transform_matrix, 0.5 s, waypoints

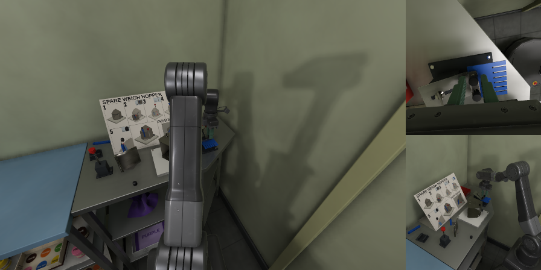R 606 -208 80, 0 1 -100, -99 -11 0, 27. Base. Camera -82 -19 601, 79 -17 -59, -21 -98 0
matrix: 0.106 -0.994 -0.001 0.606 -0.994 -0.106 0.007 -0.208 -0.007 0.000 -1.000 0.080; gripper: 0.027
base: 0.000 0.000 0.000

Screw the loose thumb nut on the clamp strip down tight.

matrix: 0.875 -0.484 -0.001 0.606 -0.484 -0.875 0.002 -0.208 -0.002 -0.001 -1.000 0.080; gripper: 0.010
